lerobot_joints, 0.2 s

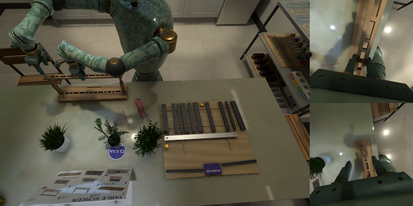R joints 119 19 -112 61 139 -103 -68, 627 -178 320, 10 -7 -99, -67 -74 -1, 60. L joints 99 -3 -91 71 128 -111 68, 487 -66 224, -2 3 -100, -67 -74 -1, 30. Torso joints 304. Base. Camera 624 674 1013, -36 -32 -88, -70 71 2
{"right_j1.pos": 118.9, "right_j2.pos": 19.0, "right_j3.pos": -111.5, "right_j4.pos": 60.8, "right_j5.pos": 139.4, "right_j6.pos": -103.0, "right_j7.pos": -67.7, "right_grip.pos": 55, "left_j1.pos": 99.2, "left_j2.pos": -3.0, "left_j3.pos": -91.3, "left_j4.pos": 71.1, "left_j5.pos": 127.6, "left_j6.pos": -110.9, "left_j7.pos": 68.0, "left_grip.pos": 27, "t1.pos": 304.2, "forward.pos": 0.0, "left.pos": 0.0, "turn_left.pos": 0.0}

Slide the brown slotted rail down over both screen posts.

{"right_j1.pos": 118.9, "right_j2.pos": 19.0, "right_j3.pos": -111.5, "right_j4.pos": 60.7, "right_j5.pos": 139.4, "right_j6.pos": -103.0, "right_j7.pos": -67.8, "right_grip.pos": 55, "left_j1.pos": 96.9, "left_j2.pos": -3.0, "left_j3.pos": -91.9, "left_j4.pos": 71.1, "left_j5.pos": 124.6, "left_j6.pos": -109.1, "left_j7.pos": 67.2, "left_grip.pos": 1, "t1.pos": 304.1, "forward.pos": 0.0, "left.pos": 0.0, "turn_left.pos": 0.0}
